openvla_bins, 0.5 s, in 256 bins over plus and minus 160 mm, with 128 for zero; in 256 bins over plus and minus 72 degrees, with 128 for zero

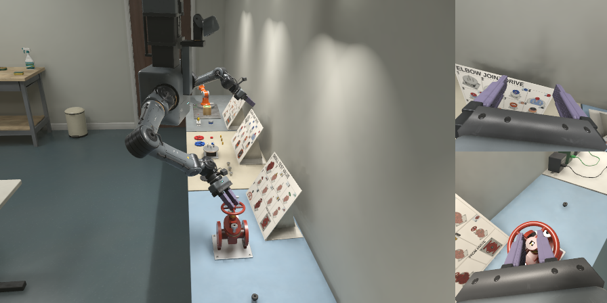R 26 229 1482, 60 79 -12, -59 33 -74, 26. L 153 -329 2275, 73 54 42, 21 41 -89, 94. Base. Camera 1856, 3 -91 -42

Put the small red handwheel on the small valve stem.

128 135 129 128 128 129 0 128 128 128 128 128 128 255 128 128 128
